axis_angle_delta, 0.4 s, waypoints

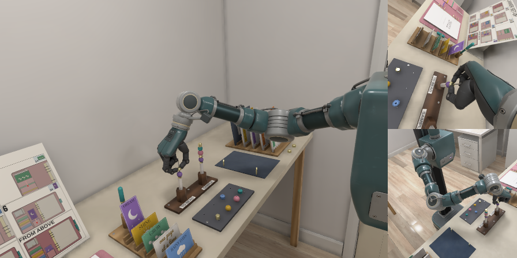R 576 -15 109, -3 -17 -99, 24 96 -17, 2, tips 18 34 107, 19 57 107, 7 45 63, -10 43 56, -22 41 51. Base. Camera 91 488 480, 60 -74 -32, -79 -61 -8

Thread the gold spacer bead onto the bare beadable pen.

position: 0.0 0.0 -0.5; gripper: 0.0; thumb: 0.1 1.1 -0.6; index: 0.2 -1.0 -0.5; middle: 0.0 0.0 0.0; ring: 0.0 0.0 0.0; little: 0.1 -0.1 0.1
base: 0.0 0.0 0.0
